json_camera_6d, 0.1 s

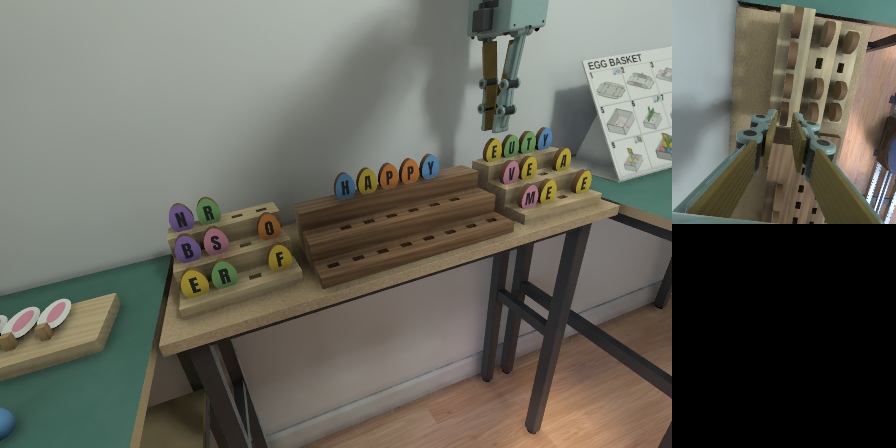R 339 -222 717, 12 89 45, 31 40 -86, 21. Base. Camera 1144, -11 -89 -44
{"arm": {"position": [0.339, -0.222, 0.717], "rotation": [0.943, -0.240, 0.232, 0.313, 0.395, -0.863], "gripper": 0.021}, "base": [0.000, 0.000, 0.000]}

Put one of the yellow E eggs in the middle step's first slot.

{"arm": {"position": [0.340, -0.218, 0.719], "rotation": [0.942, -0.241, 0.232, 0.314, 0.395, -0.863], "gripper": 0.021}, "base": [0.000, 0.000, 0.000]}
